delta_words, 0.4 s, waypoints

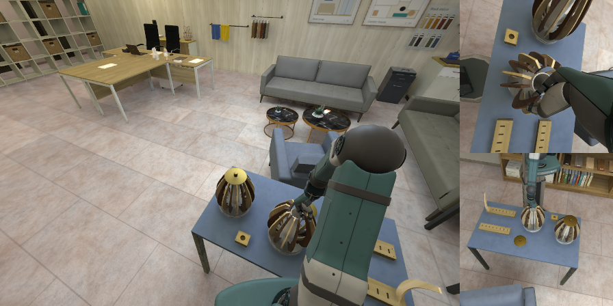R 341 742 396, 33 80 -50, -44 60 67, 4, tips 15 33 124, 15 62 125, 6 41 63. Base. Camera 1820, 0 66 75, 100 0 0

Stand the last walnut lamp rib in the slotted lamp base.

R right 4 down 7 near 6 tipaway 0 close 4t501512496i502487496m500500500
